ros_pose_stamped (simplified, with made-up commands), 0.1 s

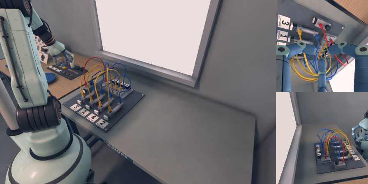R 326 336 283, 37 -7 -93, 93 -6 37, 31, tips 0 -23 133, 20 12 133, -20 12 133. Base. Camera -125 -522 693, 65 46 -60, 57 -82 -1
pose: {position: {x: 0.3260, y: 0.3361, z: 0.2830}, orientation: {x: 0.720, y: 0.667, z: 0.112, w: 0.154}}
gripper: {position: 0.0305}
thumb: {thumb_x: 0.0000, thumb_y: -0.0231, thumb_z: 0.1326}
index: {index_x: 0.0199, index_y: 0.0116, index_z: 0.1327}
middle: {middle_x: -0.0205, middle_y: 0.0118, middle_z: 0.1326}
base: {forward: 0.0000, left: 0.0000, turn_left: 0.000}

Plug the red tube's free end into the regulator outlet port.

pose: {position: {x: 0.3241, y: 0.3364, z: 0.2966}, orientation: {x: 0.722, y: 0.665, z: 0.115, w: 0.150}}
thumb: {thumb_x: 0.0000, thumb_y: -0.0238, thumb_z: 0.1330}
index: {index_x: 0.0208, index_y: 0.0115, index_z: 0.1328}
middle: {middle_x: -0.0209, middle_y: 0.0124, middle_z: 0.1322}
